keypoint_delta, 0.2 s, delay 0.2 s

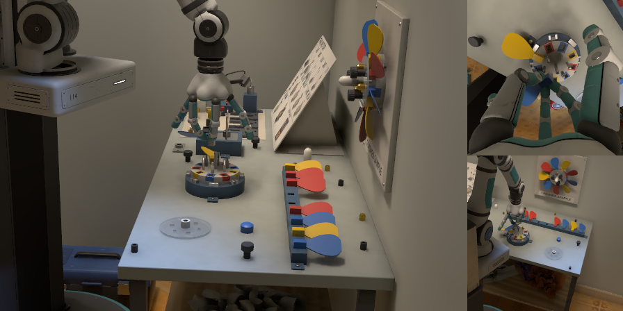R -41 486 1651, 1 100 0, -32 0 -95, 12, tips 0 -14 147, 89 -29 145, 8 12 146, -8 12 146, -100 -32 140. Camera 614, 1 31 95, 100 -3 0

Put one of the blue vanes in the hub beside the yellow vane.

R478519512502499485496499517t500513493i500500500m496490495r503489494l500500500
